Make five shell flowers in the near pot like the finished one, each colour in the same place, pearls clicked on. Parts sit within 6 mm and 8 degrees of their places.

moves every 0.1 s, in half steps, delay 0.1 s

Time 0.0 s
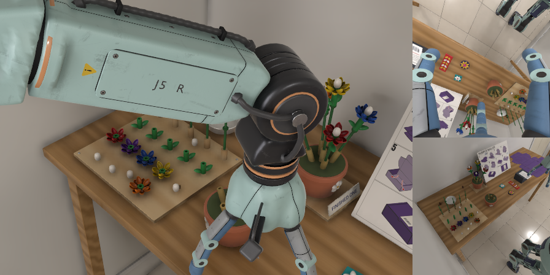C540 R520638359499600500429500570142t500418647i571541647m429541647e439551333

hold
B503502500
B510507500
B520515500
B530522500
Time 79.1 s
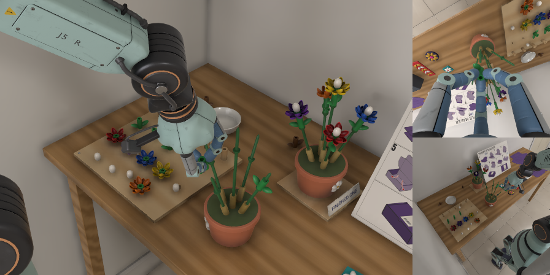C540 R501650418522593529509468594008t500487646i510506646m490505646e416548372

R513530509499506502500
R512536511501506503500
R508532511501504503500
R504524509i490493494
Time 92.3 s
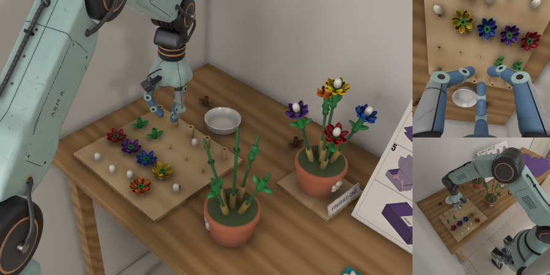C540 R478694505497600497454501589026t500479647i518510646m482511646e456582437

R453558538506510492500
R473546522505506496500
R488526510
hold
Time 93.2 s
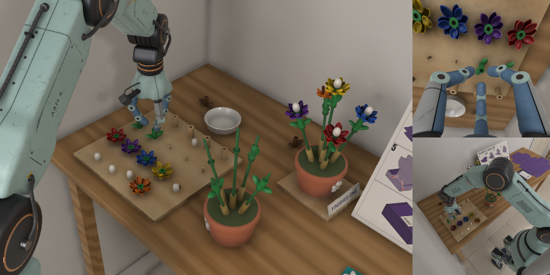C540 R471704510500600500459500591026t500479647i518510646m482511646e453587443

R500528500
R500522500t500505500i497498500m504498500
R500512500t500505500i496498500m504497500
Rt500505500m504497500
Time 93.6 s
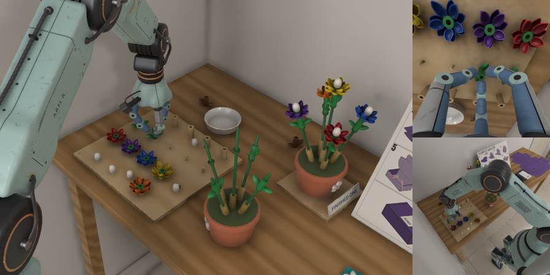C540 R471710510500600500459500591017t500485647i515508646m485509647e454590445

R500500500t500505500i496498500m504497500
Rt500505500i496498500m505498500
Rt500501500i500501500m501500500
Rt500504497i496498497m506497496
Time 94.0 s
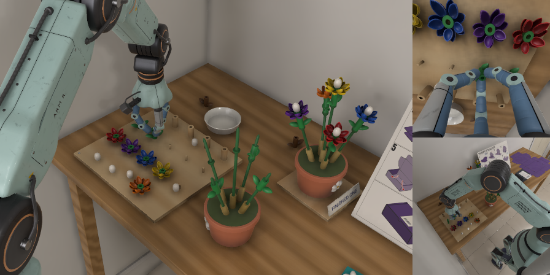C540 R471710510500600500459500591009t500489647i512507647m489507648e454591445

Rt500507495i491495494m510494493
Rt500510495i488493493m513492492
R500496500m511493494
R500480500t500509496m511494494
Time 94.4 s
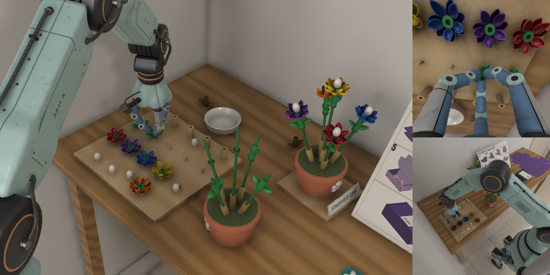C540 R471710510500600500459500591007t500490646i512506646m490505646e454590445

R501460498
R506440485499506497500
R512428468498514495500
R516430456499524493500
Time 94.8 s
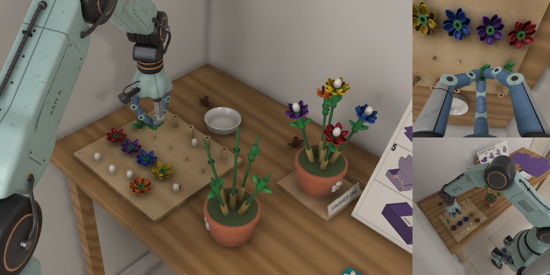C540 R472700508502600500462501592007t500490646i512507646m490505646e453585442

R519434451498530490500
R520438449498534487500
R520442449498534487500
R521444448497532489500
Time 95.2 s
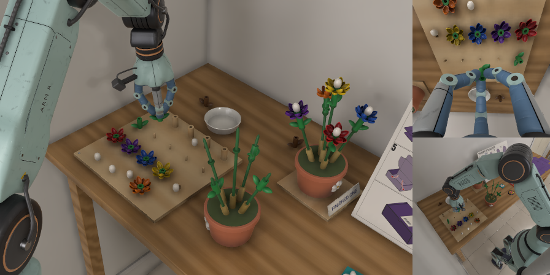C540 R476686498510600498484504599007t500490646i512507646m490505646e451573431

R522444446497532489500
R522444446498534487500
R522446446498534487500
R524446445498532487500
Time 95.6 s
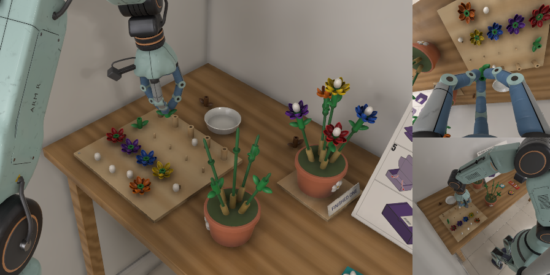C540 R482672484518598493513505599007t500490646i512507646m490505646e449563418

R524448445497532489500i489493494m512495494
R523448444497534489500
R523448442498534487500
R524450445498532487500
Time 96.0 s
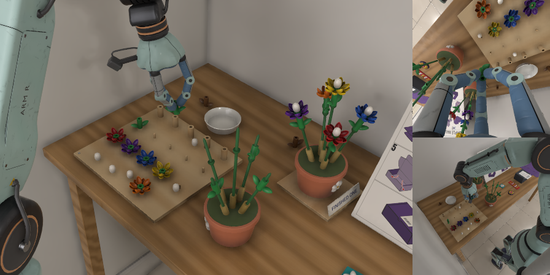C540 R487661473524596487534504594007t500490646i512506646m490506646e447558410

R526452441498532487500
R528454438498532487500
R529462441498528490500
R526480450498518495500
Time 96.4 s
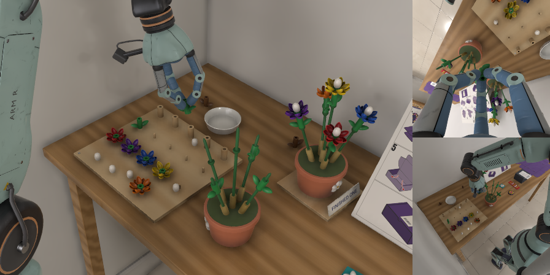C540 R493651460528594480555501583007t500490646i512506646m490506646e445554400

R522498462497510496500
R513504480
R505502494
hold
